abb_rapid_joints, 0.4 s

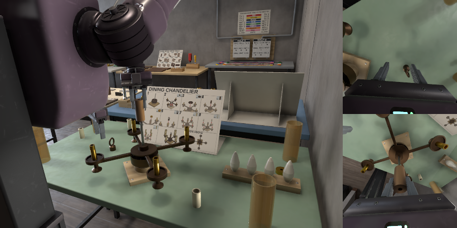R joints 124 15 -121 113 -67 38 -27, 349 -75 1061, -27 -15 -95, 48 -88 0, 31. L joints 84 44 -108 112 -71 -12 125, 394 169 898, -1 0 -100, 53 85 0, 59. Torso joints 807. Base. Camera -360 -500 1308, 87 36 -33, 37 -93 -5
T_ROB_R: MoveAbsJ [123.8,14.9,-120.7,113.3,-66.8,37.9,-27.4], vmax, fine, tool0;
T_ROB_R: g_MoveTo 31.0;
T_ROB_L: MoveAbsJ [84.4,43.9,-108.4,111.7,-70.9,-11.7,124.7], vmax, fine, tool0;
T_ROB_L: g_MoveTo 59.2;
Set_torso [806.7];
Set_base [0.0,0.0,0.0];

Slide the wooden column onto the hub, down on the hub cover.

T_ROB_R: MoveAbsJ [118.7,13.6,-123.3,112.1,-64.4,32.5,-27.0], vmax, fine, tool0;
T_ROB_R: g_MoveTo 0.0;
Set_base [0.0,0.1,0.0];
